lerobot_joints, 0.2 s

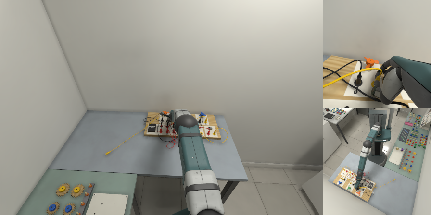R joints 19 79 54 0 35, 809 -226 35, 35 25 -90, 68 -73 6, 0, tips 14 35 106, 19 56 110, 7 45 64. Torso joints 710. Base. Camera 17 143 873, 72 -29 -63, -37 -93 0
{"j1.pos": 19.1, "j2.pos": 78.9, "j3.pos": 53.9, "j4.pos": 0.4, "j5.pos": 35.4, "grip.pos": 0, "thumb_x.pos": 14.4, "thumb_y.pos": 35.1, "thumb_z.pos": 106.2, "index_x.pos": 19.3, "index_y.pos": 56.2, "index_z.pos": 109.6, "middle_x.pos": 6.5, "middle_y.pos": 44.6, "middle_z.pos": 63.5, "t1.pos": 710.2, "forward.pos": 0.0, "left.pos": 0.0, "turn_left.pos": 0.0}

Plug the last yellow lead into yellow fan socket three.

{"j1.pos": 19.2, "j2.pos": 81.1, "j3.pos": 51.6, "j4.pos": 0.7, "j5.pos": 35.5, "grip.pos": 0, "thumb_x.pos": 22.2, "thumb_y.pos": 64.1, "thumb_z.pos": 86.3, "index_x.pos": 24.7, "index_y.pos": 30.0, "index_z.pos": 86.3, "middle_x.pos": 6.5, "middle_y.pos": 44.4, "middle_z.pos": 63.3, "t1.pos": 709.6, "forward.pos": 0.0, "left.pos": 0.0, "turn_left.pos": 0.0}
